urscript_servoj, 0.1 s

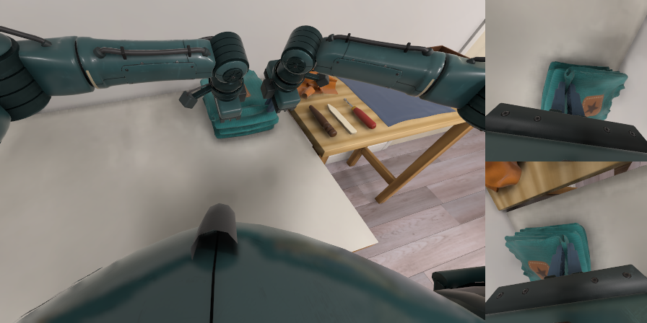R joints 86 37 -88 98 66 -72 -38, 569 -131 866, 45 10 -89, -87 -17 -46, 8. L joints 95 11 -98 87 68 -82 0, 543 1 867, 44 9 -89, 88 17 45, 7. Torso joints 289. Base. Head -6 52. Camera 104 -7 1211, 62 -6 -78, -10 -100 0
servoj([1.5041, 0.6527, -1.5283, 1.7028, 1.1494, -1.2626, -0.6637]) # right
rq_move(237) # right
servoj([1.6520, 0.1854, -1.7107, 1.5113, 1.1899, -1.4369, -0.0012]) # left
rq_move(240) # left
set_torso([0.289])
set_base([0.000, 0.000, 0.0000])
set_head([-0.0978, 0.9006])

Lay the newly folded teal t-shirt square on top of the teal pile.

servoj([1.5106, 0.6534, -1.5236, 1.7053, 1.1550, -1.2701, -0.6644]) # right
rq_move(238) # right
servoj([1.6555, 0.1851, -1.7063, 1.5119, 1.1976, -1.4449, -0.0039]) # left
rq_move(245) # left
